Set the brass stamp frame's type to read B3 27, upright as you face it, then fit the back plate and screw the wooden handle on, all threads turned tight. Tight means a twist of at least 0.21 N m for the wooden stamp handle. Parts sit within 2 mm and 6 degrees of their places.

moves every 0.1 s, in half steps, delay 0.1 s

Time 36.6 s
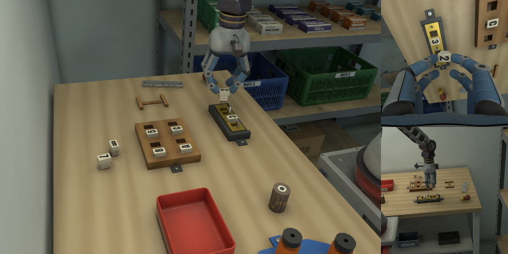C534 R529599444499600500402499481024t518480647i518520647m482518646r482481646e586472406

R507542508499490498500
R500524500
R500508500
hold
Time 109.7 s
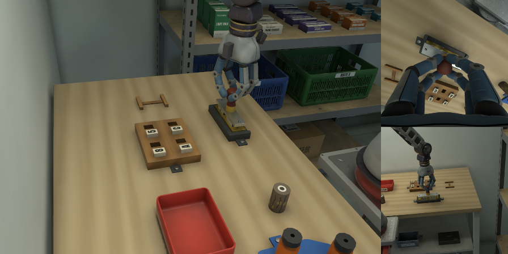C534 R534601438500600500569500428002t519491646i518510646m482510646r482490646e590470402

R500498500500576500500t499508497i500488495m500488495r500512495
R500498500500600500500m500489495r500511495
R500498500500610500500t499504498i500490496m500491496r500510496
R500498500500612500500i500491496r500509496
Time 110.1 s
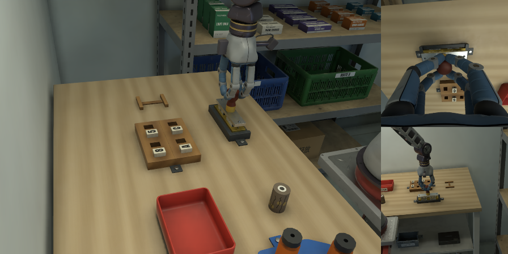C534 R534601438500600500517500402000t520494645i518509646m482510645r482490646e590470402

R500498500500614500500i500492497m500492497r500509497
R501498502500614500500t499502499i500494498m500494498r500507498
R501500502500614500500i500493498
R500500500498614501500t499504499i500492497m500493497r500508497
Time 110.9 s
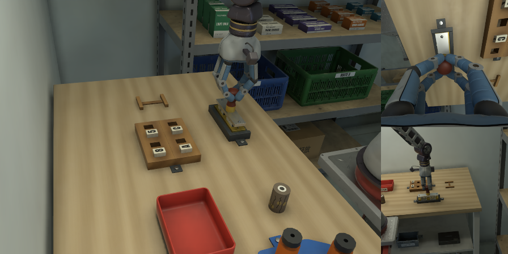C534 R534601438500600500401500488000t520493646i518509646m482510646r482490646e590470403

R500500500500614500500i500498499m500498499r500502499
R500500500500614500500
R500500500498614501500
R500500500498614501500
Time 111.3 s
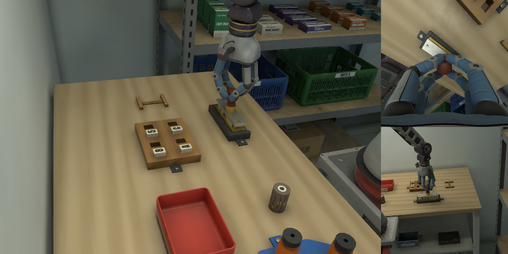C534 R534601438500600500422500563001t520493646i518510646m482511646r482489646e590470402

R500500500500614500500
R500500500500612500500
R500500500500612500500
R500500500500614500500
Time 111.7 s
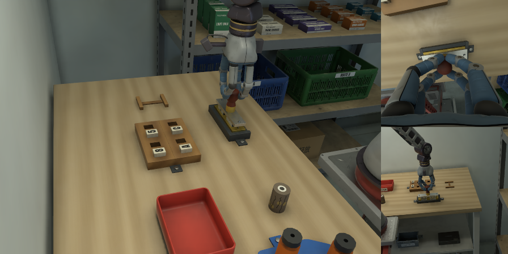C534 R534601438500600500492500600001t520493646i518510646m482511646r482489646e590470403

R500500500500614500500
R500500500500614500500
R500500500500612500500
R500500500500612500500
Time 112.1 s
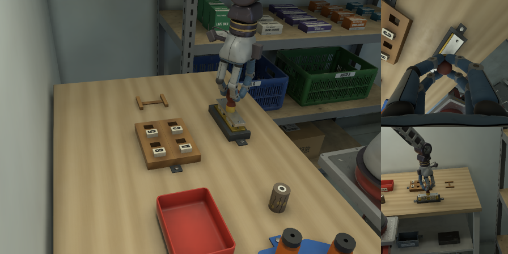C534 R534601438500600500574500567001t520493646i518510646m482511646r482489646e590470403

R500500500500614500500
R500500500500614500500
R500500500500614500500
R500500500500606500500
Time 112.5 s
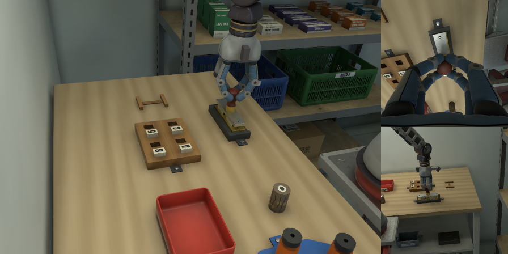C534 R534601438500600500600500503001t520493646i518510646m482511646r482489646e590470403

R500500500500568500500
R500500500500528500500
hold
hold
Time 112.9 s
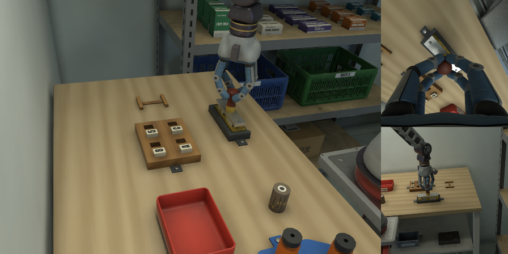C534 R534601438500600500593500462001t520493646i518510646m482511646r482489646e590470402

R500500500500496500500
R500500500500492500500t499497500i500501499m500500499r500500499
R500500500500480500500t499491500i500506500m500506500r500494500
R500500500500464500500t499488501i500510501m500509501r500491501
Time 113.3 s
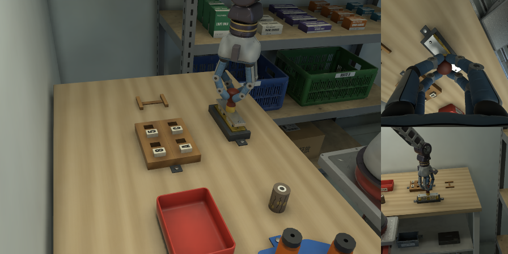C534 R534601438500600500594500466003t520491646i518511646m482511646r482488646e590470402

R500500500500434500500t499489501i500510501m500509501r500491501
R500500500500408500500
R500500500500396500500t500498500i500503500r500498500
R500500500500394500500
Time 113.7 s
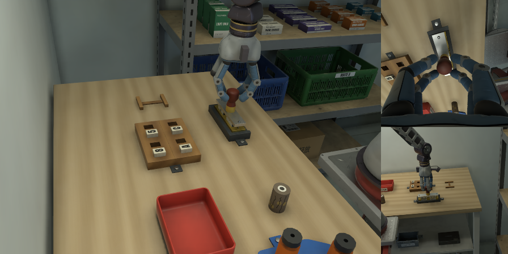C534 R534601438500600500596500527026t518479647i518521647m482521647r482479647e590470403

R500500500500392500500
R500500500500392500500
R500500500500392500500
R500500500500392500500
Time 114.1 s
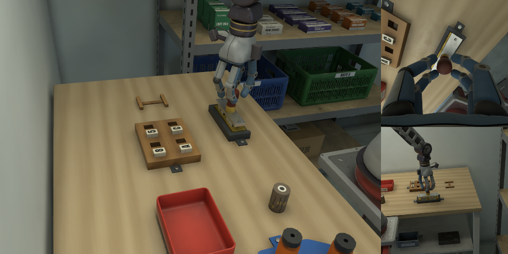C534 R534601438500600500559500581026t519479647i518521647m482521647r482480647e590470403

R500500500500392500500
R500500500501392502500
R500500500501392502500
R500500500500394500500
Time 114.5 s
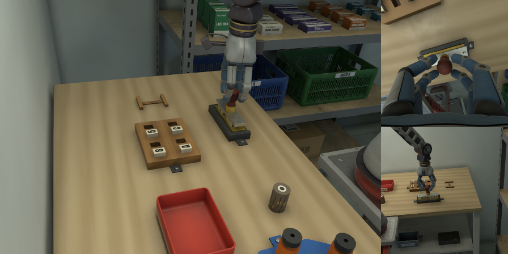C534 R534601438499600500485500599026t519479647i518521647m482521647r482480647e590470403

R500500500502394499500
R500500500500392500500
R500500500500392500500
R500500500500392500500
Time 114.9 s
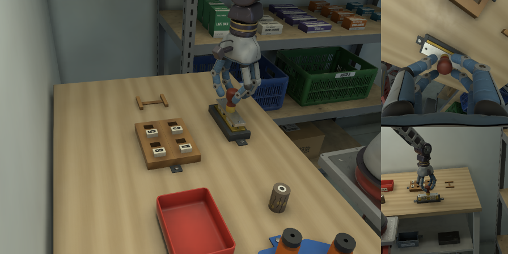C534 R534601438500600500421500561026t519479647i518521647m482521647r482480647e590470403

R500500500500392500500
R500500500500392500500
R500500500502392499500
R500500500502392499500
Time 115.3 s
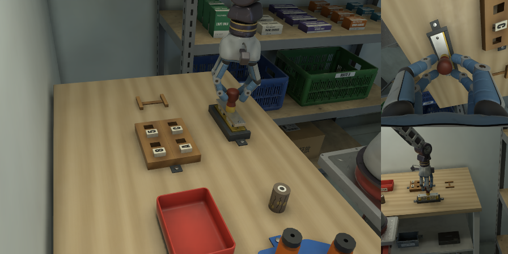C534 R534601438500600500401500488026t519479647i518521647m482521647r482480647e589470403

R500500500500392500500
R500500500500394500500
R500500500500394500500
R500500500500392500500
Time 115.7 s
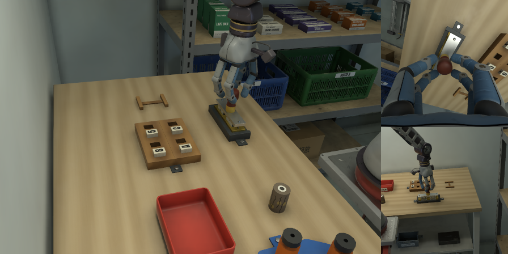C534 R534601438500600500444500417026t519479647i518521647m482521647r482480647e590470403

R500500500500392500500
R500500500500400500500
R500500500500436500500
R500500500500474500500
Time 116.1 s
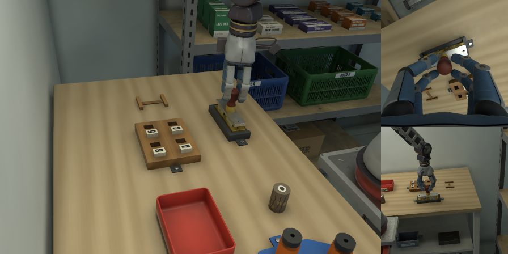C534 R534601438500600500504500400026t519479647i518521647m482521647r482480647e590470403

hold
hold
R498500501500502500500t500502500i500498500m500498500r500502500
R498500501500504500500t500505500i500495500m500495500r500505500
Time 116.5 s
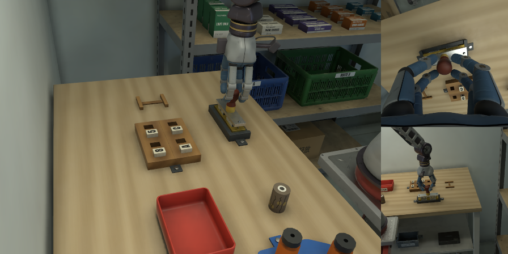C534 R534601438500600500509500400026t519479647i518521647m482521647r482480647e590470403

R498500501t500505500i500495500m500495500r500505500
Rt500505500i500495500m500495500r500505500
Rt500505500i500495500m500495500r500506500
Rt500505500i500495500m500495500r500506500
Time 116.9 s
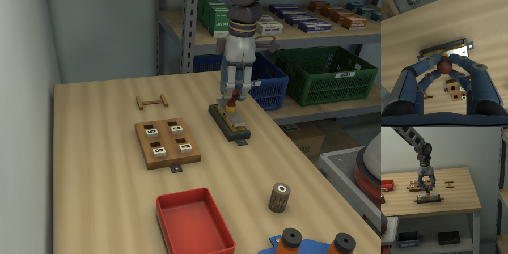C534 R534601438500600500507500400014t519485647i518516647m482515647r482485647e589470403

Rt500501499i500498499m500498499r500502499
R500500500500504500500t500509496i500486494m500487494r500513494
R500500500500524500500t500516492i500477488m500478489r500522488
R500500500500548500500t500517492i500476488m500478489r500522488
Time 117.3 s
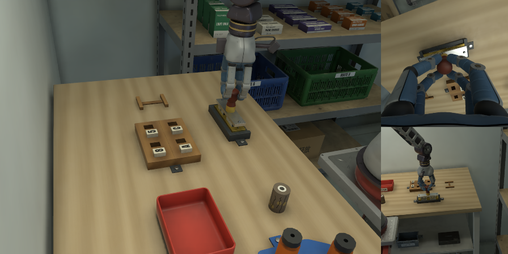C534 R534601438500600500504500400006t519489646i518511646m482509645r482491645e589470403

R500500500500576500500t499515493i500476488m500479489r500522488
R500500500500598500500t499513494i500477489m500480490r500521489
R500500500500608500500t499512495i500478490m500481491r500520490
R500500500500610500500t499511495i500480490m500482491r500519490
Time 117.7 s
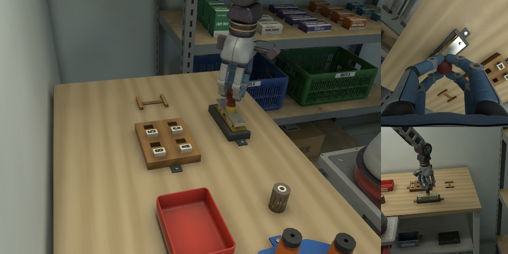C534 R534601438500600500449500414001t520493645i518510646m482508645r482491645e589470403

R500500500500610500500t499512494i500478489m500481490r500521489
R500500500500610500500
R500500500500610500500
R500500500500610500500t498509496i500483492m500485493r500517492
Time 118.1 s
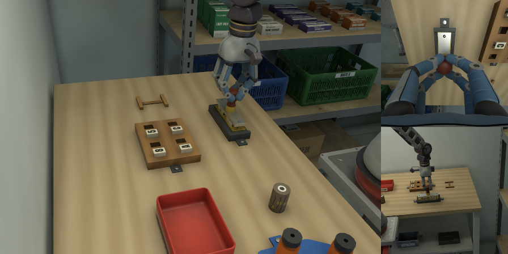C534 R534601438500600500403500475001t520493645i518510646m482508645r482491645e589470403

R500500500498610501500t498507497i500486494m500488495r500514494
R500500500498610501500i500485493m500487494r500515493
R500500500498610501500t499506498i500487495m500490496r500513495
R499500498500610500500t499505498i500489495m500491496r500511496
